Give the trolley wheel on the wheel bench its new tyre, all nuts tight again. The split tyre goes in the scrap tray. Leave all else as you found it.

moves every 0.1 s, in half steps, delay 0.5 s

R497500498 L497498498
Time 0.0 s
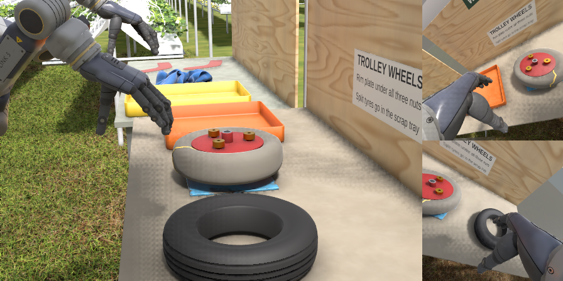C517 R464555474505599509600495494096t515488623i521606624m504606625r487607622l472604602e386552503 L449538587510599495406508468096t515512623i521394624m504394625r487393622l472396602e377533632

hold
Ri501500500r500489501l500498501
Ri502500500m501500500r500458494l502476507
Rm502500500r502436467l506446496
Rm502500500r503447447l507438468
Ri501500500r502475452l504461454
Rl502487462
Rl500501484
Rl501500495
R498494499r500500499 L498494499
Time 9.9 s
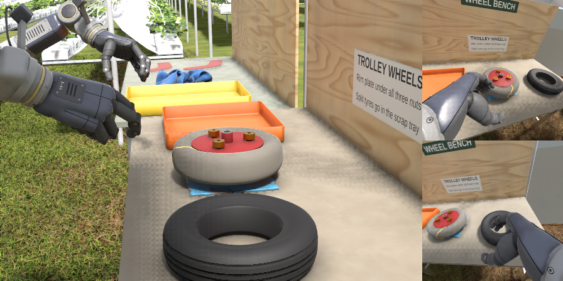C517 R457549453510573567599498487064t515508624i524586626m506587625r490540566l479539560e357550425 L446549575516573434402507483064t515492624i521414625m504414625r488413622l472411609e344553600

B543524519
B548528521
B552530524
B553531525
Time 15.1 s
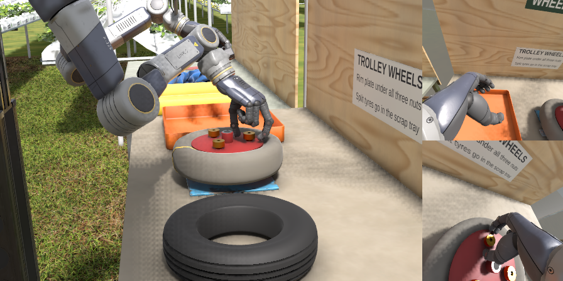C517 R519582550500600500590500457044t515517624i524576625m506577625r490540567l478539560e458551495 L501549641530573439408506462064t515492624i521414625m504414625r488413622l472411609e396553643

Rt503527489i498489496m500490495r500500497
R500496496500496500500t503528489i499487496m499487495r500500497l501500497
R499496497500478500500r500500497e496500479
R499496497501452498500t502527490r500500497
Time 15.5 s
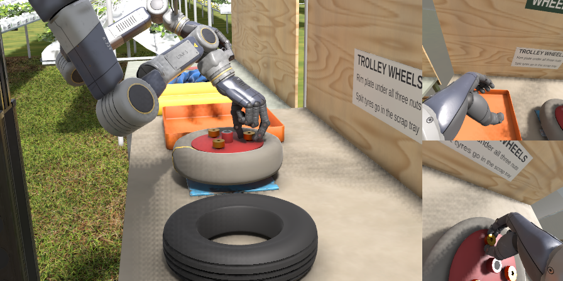C517 R519582550500600500590500457023t515527625i524565625m506565625r490540567l478539560e458551495 L501549641530573439408506462064t515492624i521414625m504414625r488413622l472411609e396553643

R499496497503418499500i498487496m500489496r500500497l500500498
R500494496500394500500l500500498e462498426
R500494496501386498500
R502494497501386498500t501527489r500501498l500501498e510462420
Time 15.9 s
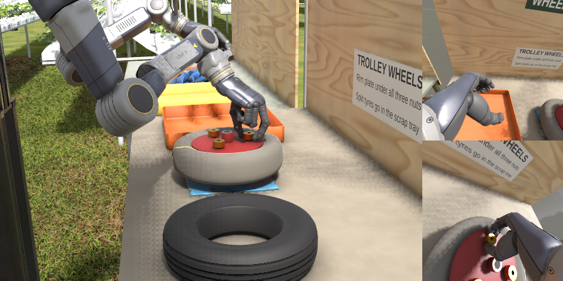C517 R519582550499600500591501458020t516529623i523565624m506564624r490540563l479539557e458551494 L501549641530573439408506462064t515492624i521414625m504414625r488413622l472411609e396553643

R501494498503390499500
R501494498503396499500
R501494498503400499500r500501499l500501499
R500494500503400499500
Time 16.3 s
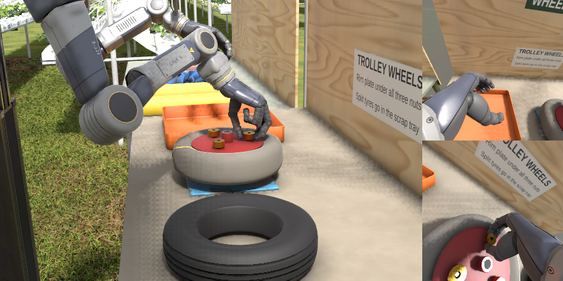C517 R519582550499600500600501501019t516529624i524564624m505563624r490540560l479539554e451552483 L501549641530573439408506462064t515492624i521414625m504414625r488413622l472411609e397553643

R500494500503398499500
R500494500500390500500t501526490i497485496r499501499l500501500
R500494500500384500500
R498496499502380501500
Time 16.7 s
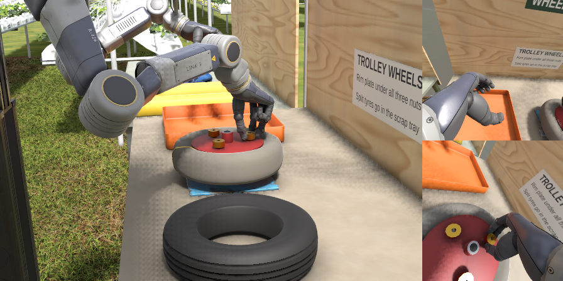C517 R519582550499600499559501581019t516530624i524565625m505563624r490541558l479540552e457542469 L501549641530573439408506462064t515492624i521414625m504414625r488413622l472411609e396553643

R498496499502380501500e576438603
R498496499500380500500
R498496499500386500500t501519494i499489497m501492497r500501499
R498498499500408500500t500505499i500497499m500497499r500501500
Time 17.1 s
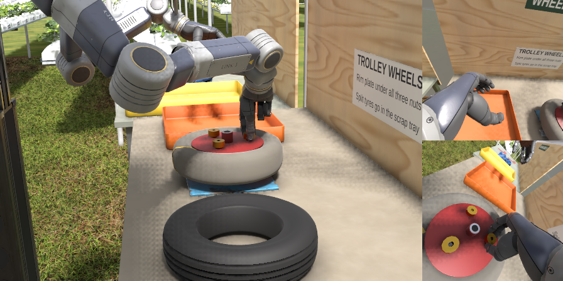C517 R519582550500600499485501599019t516530623i524565625m505564624r490541557l478541551e471532472 L501549641530573439408506462064t515492624i521414625m504414625r488413622l472411609e396553643

R499498497500442500500t500499500i500501500m500501500r500499500
R498498496500494500500t500498500i499503500m499502500r500499500
R498498496500542500500t500497500i499503500m500503500e496508460
R498498496501582498500t500495500i500504500m500504500r500500501
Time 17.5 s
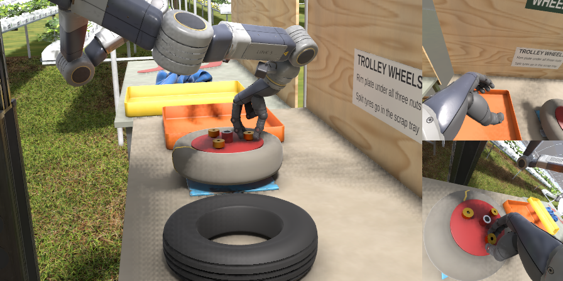C517 R520582550500600500420500560019t515531623i523565625m505564624r490542556l478542551e487520492 L501549641530573439408506462064t515492624i521414625m504414625r488413622l472411609e396553643

R498498496498608499500t500494500i500505500m501506500r500498503l500500503
R497496498500618500500i500503500m501504500r500499506l501498505e447552389
R496496500500618500500l501497504
R495496501502616501500r500500503l501498504e425552411
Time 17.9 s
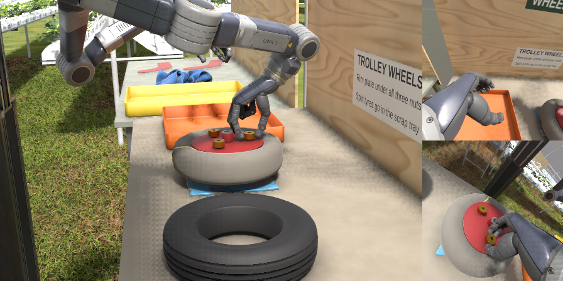C517 R520582550499600500401499511023t515528624i524567626m505566625r490542557l478542551e490515505 L501549641530573439408506462064t515492624i521414625m504414625r488413622l472411609e396553643

R497498501503614499500r500500502l500499504
R498498499500606500500r500500502l500500503
R497498501500600500500r500500502
R497498501500596500500r500500502
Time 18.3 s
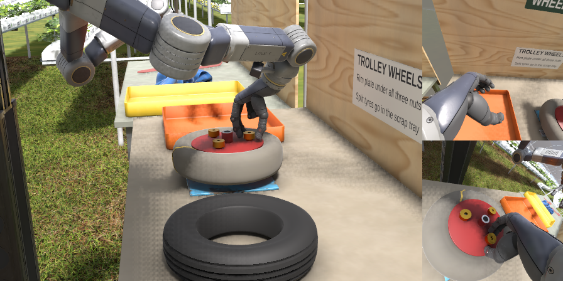C517 R520582550500600499426500567033t515523624i523571626m505571625r490540558l478542553e483524484 L501549640530573439408506462064t515492624i521414625m504414625r488413622l472411609e396553643

R498498499502594501500r500500502
R498500499500596500500
R496502500498604499500
R496502500497610501500t500502501i500496500m500498501e481544570
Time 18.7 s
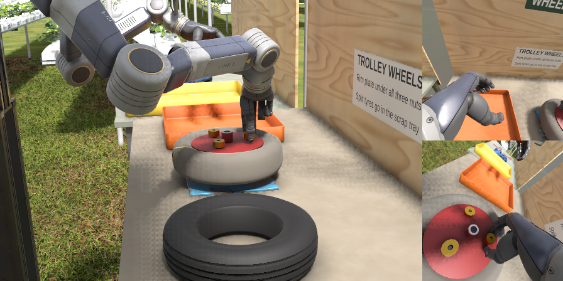C517 R520581549500600499512501599035t515522624i523572626m506572625r490540564l478539559e466534468 L501549640530573439408506462064t515492624i521414625m504414625r488413622l472411609e396553643

R498502499499616502500t500510501i500495500m500490501
R498502499497616501500i500495500e533510585
R498502499497596501500t500505500i500494500m500494500
R498500499498568499500t501500499i500495500m500499499
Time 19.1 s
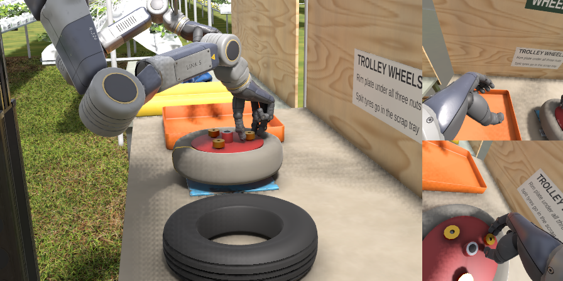C517 R519581550499600501575500567035t515522624i523572626m506572625r490540566l478539559e455544470 L501549641530573439408506462064t515492624i521414625m504414625r488413622l472411609e396553643

R497500498497518501500t502508498i500498499m500496498
R498500496497468501500t503520494i499494498m500490496r500500498l501500498e491500476
R499500495500424500500t503526492i499491497m500487495r500500497
R499498495500396500500i499491497l501500497e466496424
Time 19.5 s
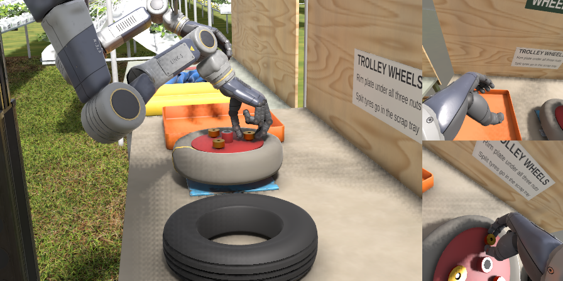C517 R519581550499600501599501489024t514528625i523568626m506565626r490540566l478539559e455551486 L501549641530573439408506462064t515492624i521414625m504414625r488413622l472411609e396553643

R500498496500386500500t501527491i499490497m499487495r500500497
R502498497500384500500t501530488i498487495m499485493r500500497l501500498e509460419
R501496498501390498500t500531487i498486495m499484493l500500498
R501496498503396499500r500500497l500500498
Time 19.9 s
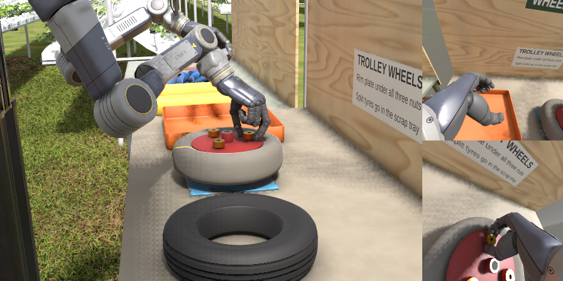C517 R519582550500600501596501472021t515528625i523565625m506564625r490540566l479539559e457551490 L501549641530573439408506462064t515492624i521414625m504414625r488413622l472411609e396553643

R501496498502400501500l500500498
R500496500503400499500
R500496500503398499500t499530487r500501498l500501498
R500496500502394501500
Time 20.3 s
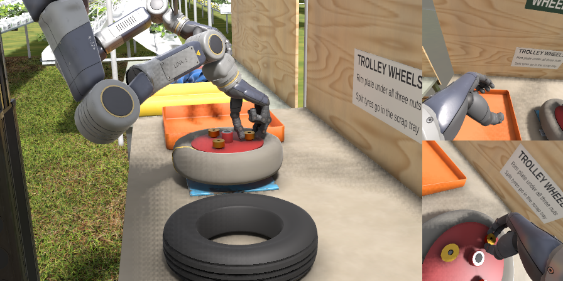C517 R519582550499600500591501541019t517530625i524565625m506564626r490540562l479539556e453547474 L501549641530573439408506462064t515492624i521414625m504414625r488413622l472411609e396553643

R500498500502388501500t499529488r500501498
R500498500503384499500
R500498500501380498500t499528489m500484493r500501499l500501499e577442602
R498498499500380500500
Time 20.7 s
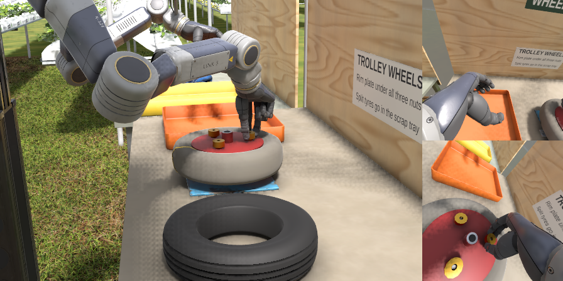C517 R519582550499600499528501596018t517531624i524565625m505563625r490540559l479539553e464535466 L501549641530573439408506462064t515492624i521414625m504414625r488413622l472411609e396553643

R498498499500382500500t499522492i498489497m500487495
R498500499499404502500t500509498i499496499m500495498
R498500499499432502500t501499500i500501500m499500500r500499500l500499501
R498500499500462500500t501498500i500502500m500501500
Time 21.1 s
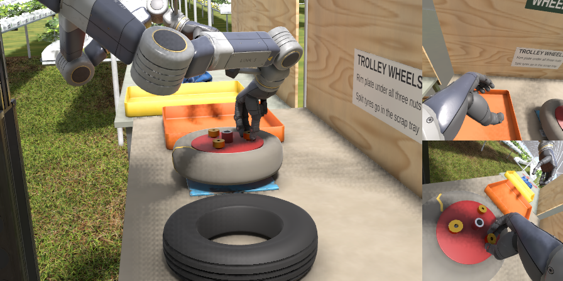C517 R519582550500600500458500591018t516531624i524565625m505564626r490541557l479540552e479526479 L501549641530573439408506462064t515492624i521414625m504414625r488413622l472411609e396553642

R498500496t500497500i500503500m500503500e506488517
Rt500497500i500504500m500504500
Rt500492499i500507500m501508499r500500503l501500502
Rt500494500i500504500l501498503
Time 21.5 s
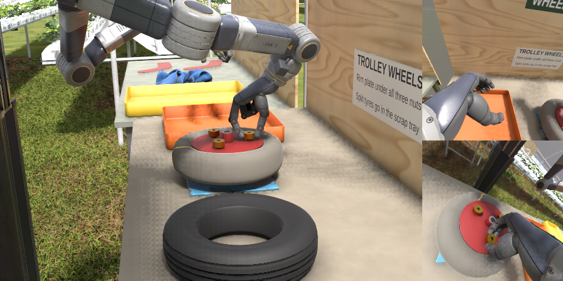C517 R520581550500600501404500526019t515531624i524565625m505564626r490541557l478541551e490516502 L501549641530573439408506462064t515492624i521414625m504414625r488413622l472411609e396553643

Rm501503499r500500507l501499505
R496498500500502500500
R496498500500520500500l500500502
R496498500500544500500r500500502l500500502
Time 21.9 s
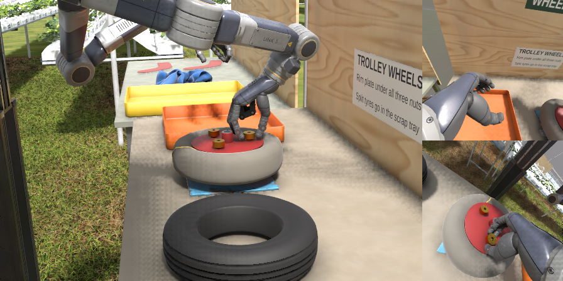C517 R520582550499600501400499503026t516527625i524568625m505568626r490541557l478540552e491513506 L501549641530573439408506462064t515492624i521414625m504414625r488413622l472411609e396553643

R495498497500576500500r500500502
R495498497500604500500l500500502e471542397
R497498498500618500500i499502501
R497496498500620500500e437552391
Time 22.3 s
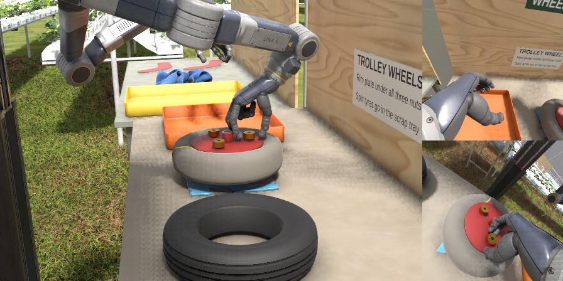C517 R520582550499600500400499504036t515521624i524572625m506572625r491540563l479539557e491513506 L501549641530573439408506462064t515492624i521414625m504414625r488413622l472411609e396553643

R498496499501618498500i499500500
R497498501500614500500i500499500
R497498501502608501500e431536443
R498498499500600500500i501500500
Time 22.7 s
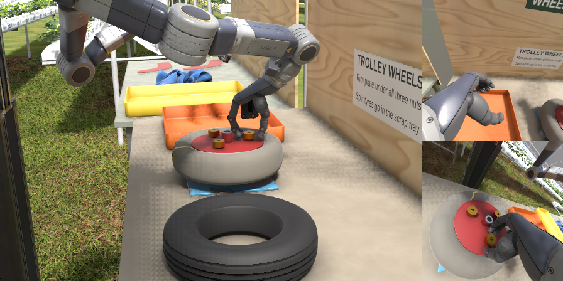C517 R519582550499600500416500554036t515521625i524572625m506573625r491540566l479539559e487519491 L501549641530573439408506462064t515492624i521414625m504414625r488413622l472411609e396553642

R498498499500596500500
R496500500500594500500
R497500498500596500500
R498500499500602500500
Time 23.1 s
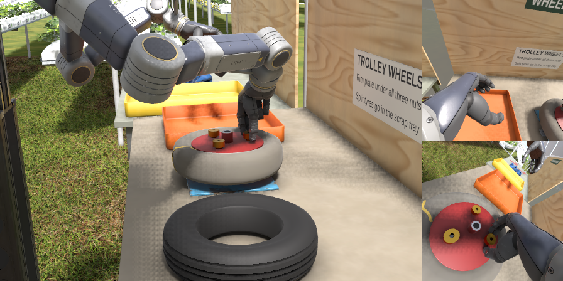C517 R519581550500600500479500598036t515521625i523573626m506573625r490540566l478539559e471531471 L501549640530573439408506462064t515492624i521414625m504414625r488413622l472411609e396553643

R498500499500610500500t499502500i500498500m500499501
R497502501497616501500t499511500i500494500m500491501
R498504499496618502500t500508500m500489500e527520592
R497504498497600501500t500505500i500494500m500494500
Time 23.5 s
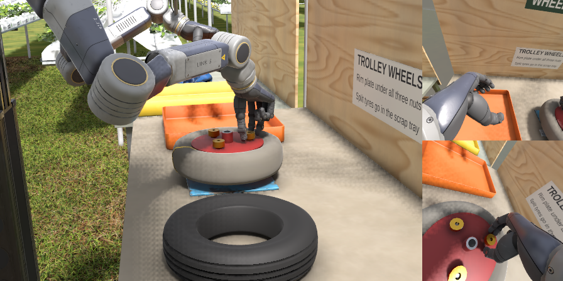C517 R519581550499600500558500581036t516521625i524572626m506573625r490540566l478539559e460538466 L501549641530573439408506462064t515492624i521414625m504414625r488413622l472411609e396553643

R497502498497574498500t500500499i500494500m500500499
R497502498497528501500t501509498i499496499m500495498r500500499
R497500498499478502500t503521493i498492497m500489495r500500497l501501498e499498483
R496500495499432502500t503523492i498491496m500487495
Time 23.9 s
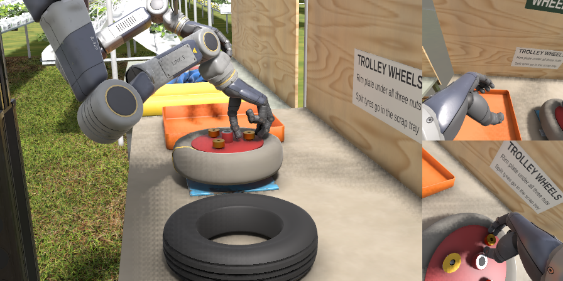C517 R519581550499600502597500525035t515522625i524571626m506572625r490540566l478539559e454550480 L501549641530573439408506462064t515492624i521414625m504414625r488413622l472411609e396553643

R497498493500400500500i499491497r500500497l501501497e467496422
R499496495500386500500t500523492i499490497m499487495r500500497
R500496496501384498500t499525490i498488496m499485494l500500498e503458416
R502496497501390498500t499528488i498486495m499483493r499500497l500500498
